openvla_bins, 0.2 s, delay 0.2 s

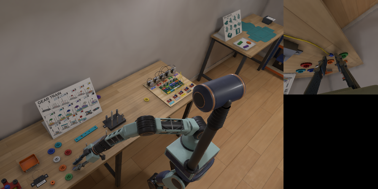R -422 457 1408, -74 60 30, 29 69 -67, 32. Base. Camera 1384, 9 -70 -71

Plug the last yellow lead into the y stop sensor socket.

128 129 128 128 128 128 59 128 128 128
